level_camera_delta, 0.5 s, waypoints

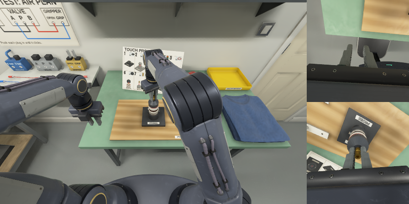R 1 492 457, 0 100 0, -85 0 -53, 13. L -258 493 306, 0 100 -1, 100 0 1, 25. Base. Head 0 49. Camera 683, 0 76 66, 100 0 0

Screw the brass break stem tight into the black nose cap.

R500500500500500500513 B500500500 E501500
